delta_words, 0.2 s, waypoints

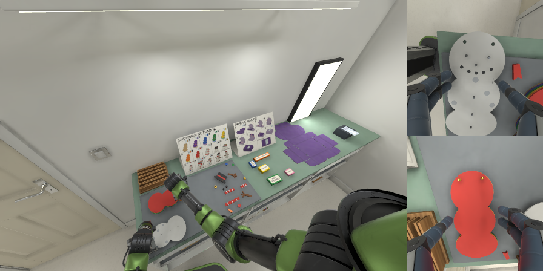R -180 873 422, -1 100 0, 41 0 -91, 80, tips 0 -49 145, 12 48 147, -12 48 147. L -271 910 181, 0 100 0, -40 0 92, 83, tips 0 50 145, 12 -49 146, -12 -50 147. Base. Camera 1819, 0 68 74, 100 0 0

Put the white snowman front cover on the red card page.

R right 0 open 1t500499500i500501500m500500500 L right 1 down 7 near 2 tipaway 0 close 1t500500500i500500500m500500500 B500500500
